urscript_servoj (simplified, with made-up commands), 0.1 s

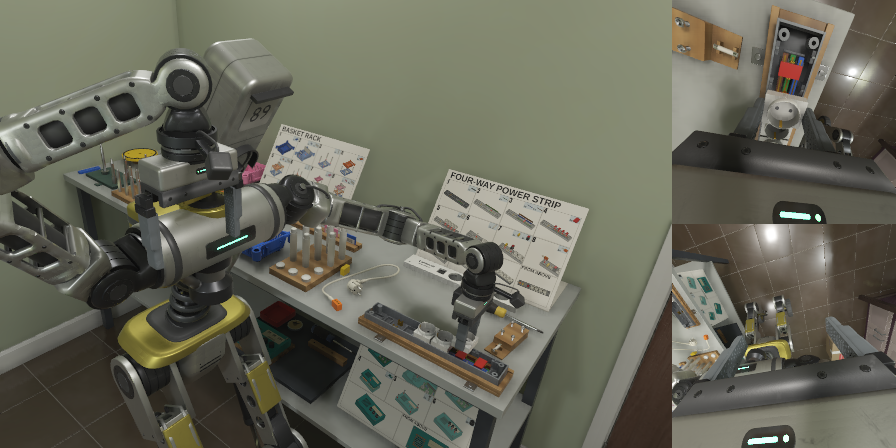R joints 164 40 -115 96 -33 112 -125, 282 -192 471, 0 0 -100, 0 -100 0, 110. L joints 50 56 -42 90 69 -102 24, 465 369 77, 0 -1 -100, 3 -100 1, 52. Torso joints 376. Base. Camera 775 -522 793, -55 70 -45, 77 64 5
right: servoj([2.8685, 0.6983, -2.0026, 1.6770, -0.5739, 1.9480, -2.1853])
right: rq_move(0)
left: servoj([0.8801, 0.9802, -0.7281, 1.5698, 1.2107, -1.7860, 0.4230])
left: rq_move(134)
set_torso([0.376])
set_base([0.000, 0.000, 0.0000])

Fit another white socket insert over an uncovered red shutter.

left: servoj([0.8243, 1.0041, -0.7145, 1.6013, 1.2089, -1.7094, 0.4189])
left: rq_move(157)
